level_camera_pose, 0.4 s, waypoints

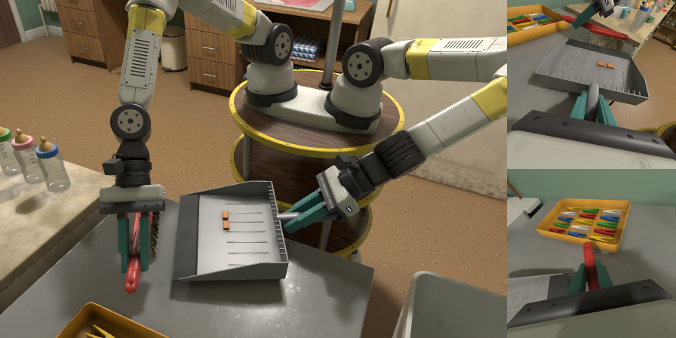R -197 563 448, 9 71 -70, -99 0 -13, 22. L 99 576 584, -76 65 -7, -9 0 100, 22. Camera 1475, 2 60 80, 100 -4 0
R451641362509571430401500487022 L525644396424565493491500600022

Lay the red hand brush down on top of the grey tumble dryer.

R451641362509571430401500487000 L529643402427563473464499593000
